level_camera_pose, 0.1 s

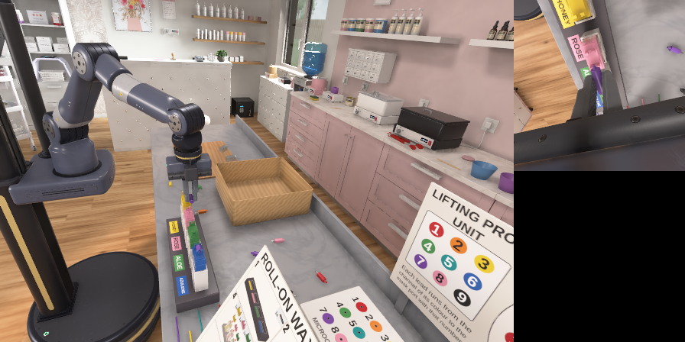R -157 431 631, 0 100 1, 94 0 35, 11. Base. Camera 645, 3 47 88, 100 -7 0
R461608408500600501594500535011 B500500500

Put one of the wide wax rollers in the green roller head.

R464610394500600500594500534000
